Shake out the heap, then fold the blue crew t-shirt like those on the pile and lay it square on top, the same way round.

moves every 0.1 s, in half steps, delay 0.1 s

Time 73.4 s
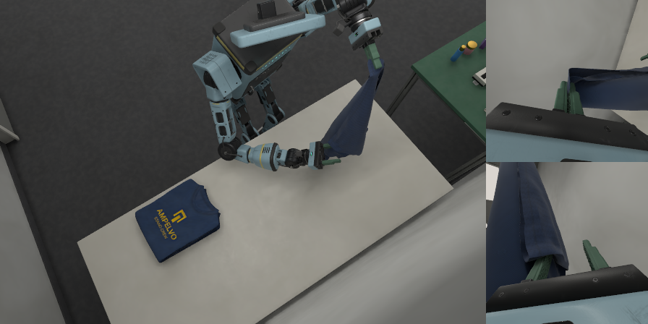C569 R582818383581443488486500401060e463866410 L588713406534537414487593535003e586741512

hold
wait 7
R498500500500502500497
R494498501500502500492
R490498502
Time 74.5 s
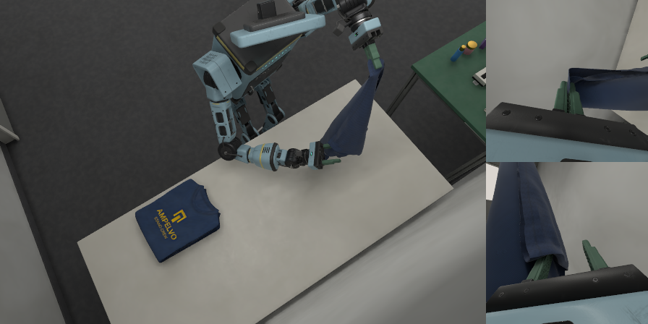C569 R582818383581443487485500401052e463867410 L588713406534537414487593535003e586741512

R488498503500500500493
R486498503
R486498503500500500493
R488496503
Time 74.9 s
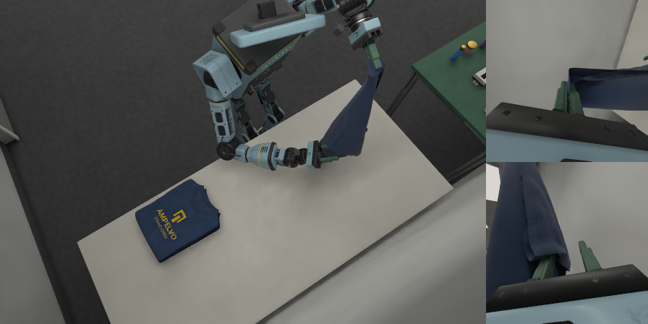C569 R579818384581443487485500401039e460867411 L587713406534537414487593535003e586741512

R491496504500500500497
R493498504
R494500501
hold
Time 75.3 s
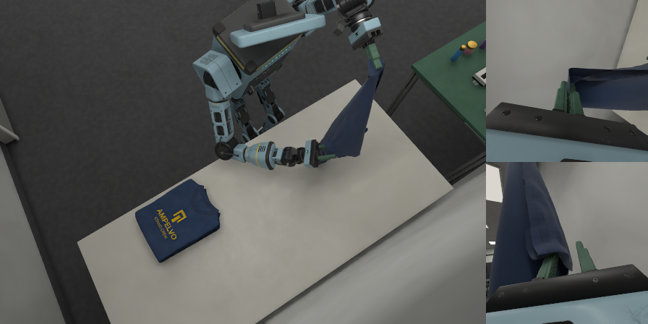C569 R577817385581443487485500401035e459868411 L588713406534537414487593535003e586741512

hold
hold
hold
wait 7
R503498503500500500483
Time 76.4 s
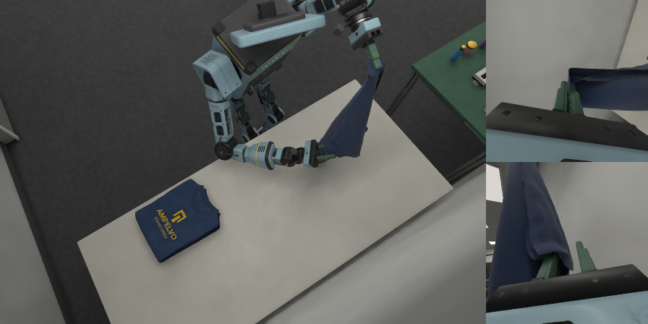C569 R577817384581443487485500401035e459868411 L588713406534537414487593535003e586741512

R506496507500500500465
R506496507
R505498505
hold
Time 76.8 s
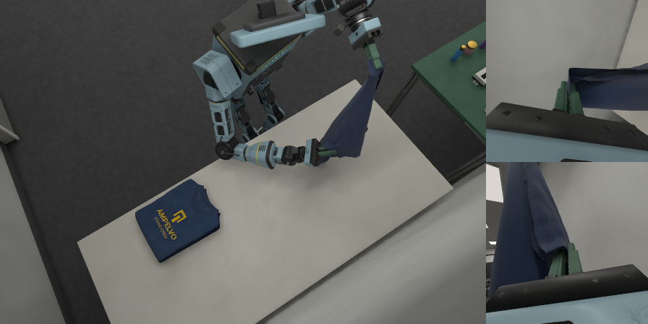C569 R578817386581443487485500401003e460868412 L588713406534537414487593535003e586741512

hold
hold
hold
hold
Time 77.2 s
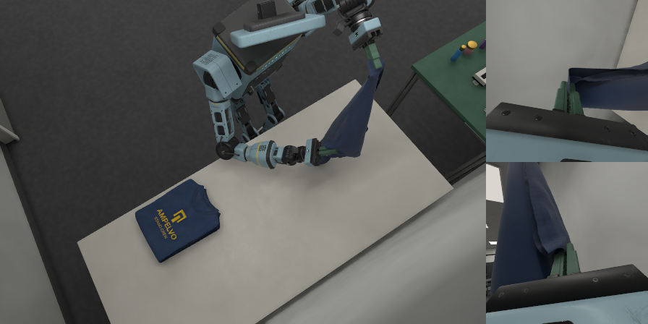C569 R578817386581443487485500401003e460868412 L588713406534537414487593535003e586741512

hold
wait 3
R489492497495502503500 L505498503
R477484489492506508500 L510496506500502500500
R463474482487508513500 L514494509500504502500
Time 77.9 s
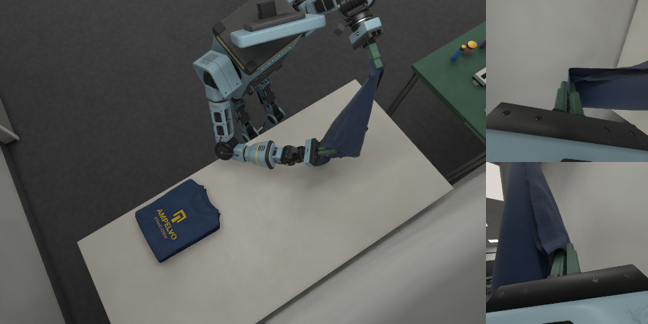C569 R576815385582445487483496402003e457867410 L589713407534537414487593535003e587741513

R454468480483510516500 L521494509500504502500
R452462479481512517500 L523494511500504500500
R452460481481512517500 L521494511500506500500
R455458482481512517500 L521494511500506500500
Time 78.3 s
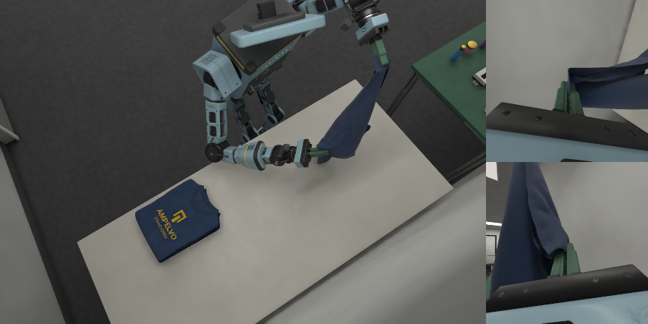C569 R565807380588454487476481405003e446861404 L593712409530538412488593536003e590742514

R457458484481512517500 L523494511500504500500
R462458487481512517500 L521496509500504500500
R463454491481512517500 L521496509498504500500
R466454496481512517500 L521496511498506500500
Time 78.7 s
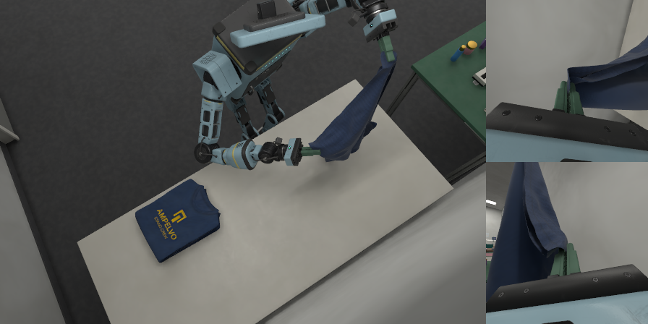C569 R556798376592463484471465411003e436850398 L598711411527538411489593536003e593743516

R471454499480510517500 L519496512500506500500
R473452498480510517500 L521496509500506500500
R471448499480508519500 L520498507498506500500
R471448501482508519500e461418483 L520498507498506500500
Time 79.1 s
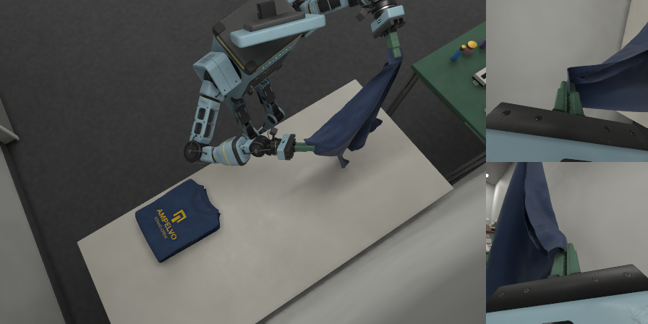C569 R550787376595473482470448420003e427835393 L602710413523537410490593536003e596745517

R472446503481508517500 L519498510498506499500
R472446505480508517500 L521498509498506499500
R472442503480508519500 L523500509498508500500
R472440503480508519500 L521496509498508500500
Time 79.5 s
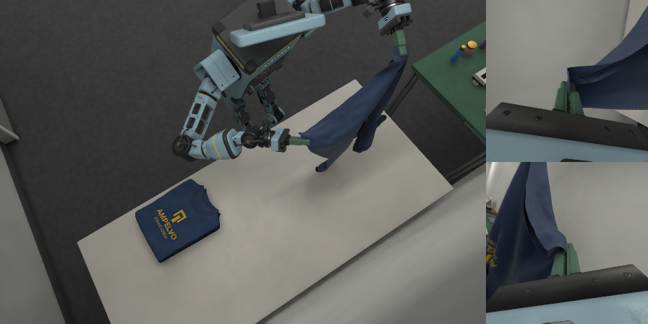C569 R543775376597484479474433431003e420817391 L607710415518536408493593535003e599746519

R474442504482508519500 L518496508500506500500
R475440506481508517500 L518498508500506498500
R475438508480508517500 L518498508498506499500
R478438510480508517500 L518498508498506500500
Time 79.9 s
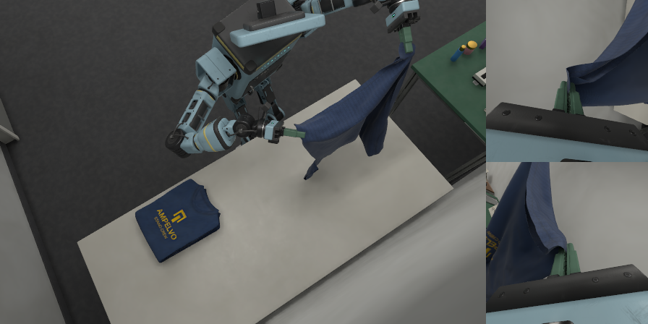C569 R538762378597494475481420443003e418806391 L611710417514535407495594535003e602748520

R480438511481508517500 L518498508498508500500
R482436511481506517500 L516498508498508500500
R482436512482506519500 L516498508498506500500
R482436512482504519500 L514498507498506499500
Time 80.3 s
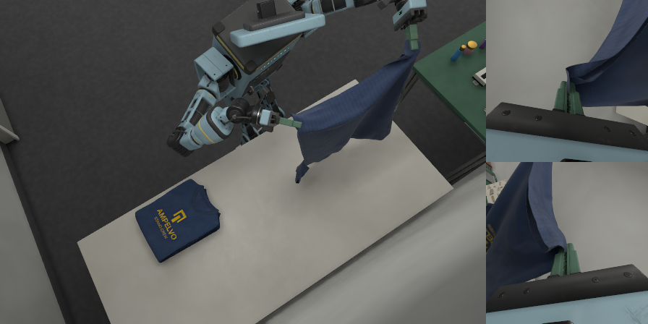C569 R534748380596504471490410456003e423798389 L615709419509534406496594534003e603749520

R481434513481502517500 L514498507498508499500
R481434513483502516500 L514496509498508500500
R481434515484504518500 L516498508498508500500
R483434514484504518500 L514498507498508500500
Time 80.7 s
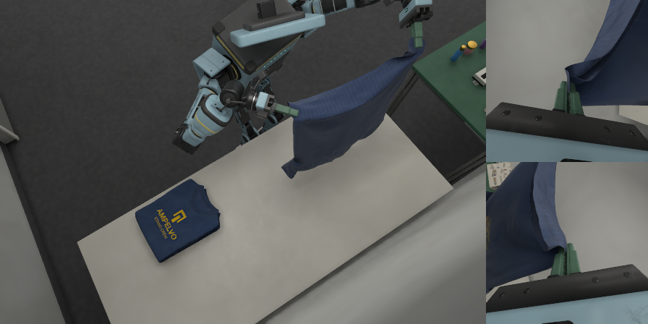C569 R530734383594513468503405469003e431788388 L618709420503532405499595532003e605751520

R483432514483502516500 L514498507500508500500
R483430514481502517500 L514498507500506500500
R482430512481504517500e529434518 L512498507498506500500
R484436512485504516500e524434523 L510498508498506499500
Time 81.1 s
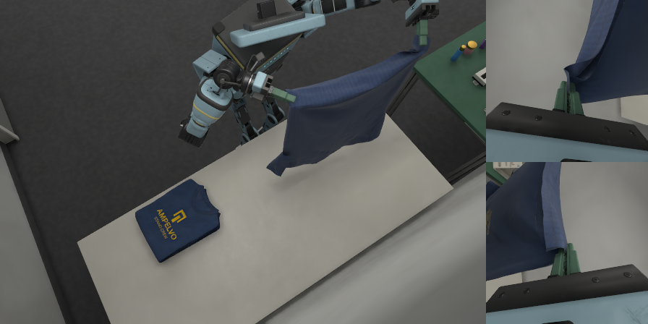C569 R526718386591521464515403482003e439774390 L621709422498532405500595532003e605751519

R486444512487502513500 L510498506498506499500
R490456509490502509500 L507496502
R493470506493502506500 L504498501500502500500
R495484503 L500498502500502500500
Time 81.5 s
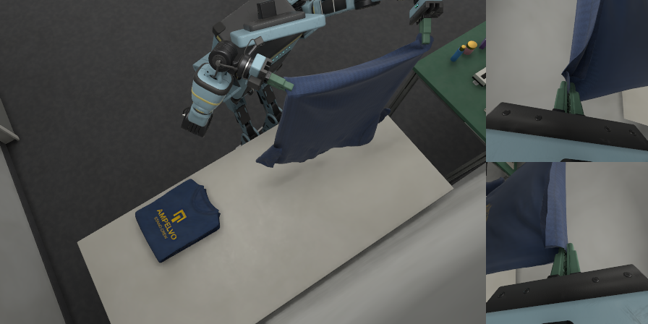C569 R524709389589526461523403489003e443764394 L623708423495531405502595531003e604751519

R498496500498500500500
hold
hold
hold
